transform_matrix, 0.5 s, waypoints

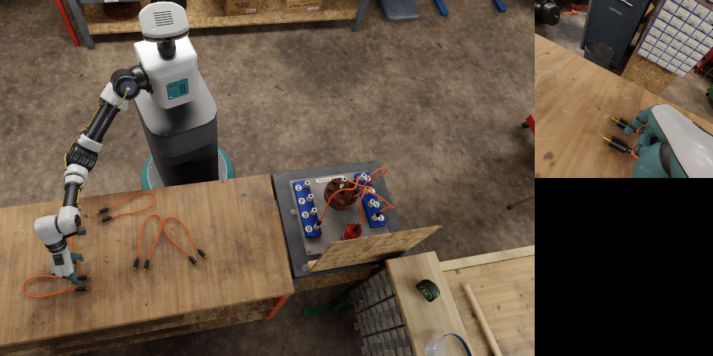R 554 -583 881, 7 18 -98, 94 -35 0, 47, tips 15 4 123, 15 89 124, 6 44 74, -10 41 66, -21 39 59. Base. Camera 1107 -261 2387, -36 28 -89, 45 89 10
matrix: 0.342 0.937 0.069 0.554 0.920 -0.349 0.179 -0.583 0.192 0.002 -0.981 0.881; gripper: 0.047; thumb: 0.015 0.004 0.123; index: 0.015 0.089 0.124; middle: 0.006 0.044 0.074; ring: -0.010 0.041 0.066; little: -0.021 0.039 0.059
base: 0.000 0.000 0.000

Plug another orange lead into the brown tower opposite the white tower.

matrix: 0.342 0.937 0.070 0.574 0.920 -0.349 0.179 -0.590 0.192 0.003 -0.981 0.866; ring: -0.010 0.041 0.065; little: -0.022 0.039 0.060
